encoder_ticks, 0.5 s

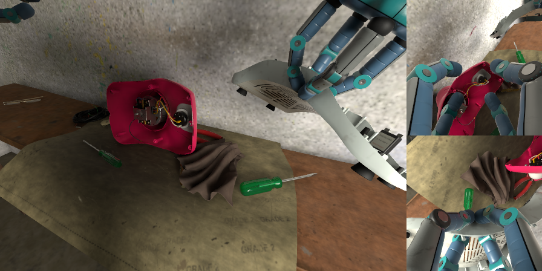R joints 65 23 -46 106 71 -90 78, 409 30 255, 7 44 -90, 99 6 10, 0, tips 0 -8 122, 10 0 120, 0 5 122, -5 0 121. L joints -10 40 47 138 99 -76 88, 334 373 358, 73 -61 -31, -53 -79 30, 46, tips 0 32 123, 27 0 123, 0 -27 123, -27 0 123. Torso joints 432. Head 26 31. Camera 158 40 327, 77 37 -52, 44 -90 0
2790,2306,1524,3249,2851,1024,2938,0,0,-8,122,10,0,120,0,5,122,-5,0,121,1939,2502,2588,3620,3171,1186,3049,46,0,32,123,27,0,123,0,-27,123,-27,0,123,432,2344,2406

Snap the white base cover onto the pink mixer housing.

2740,2304,1645,3192,3009,1051,2946,0,-1,21,97,-23,-1,88,-2,-32,80,29,-1,86,1985,2289,2337,3583,3055,1317,3005,11,0,12,117,3,0,113,0,-3,113,-3,0,113,432,2344,2406
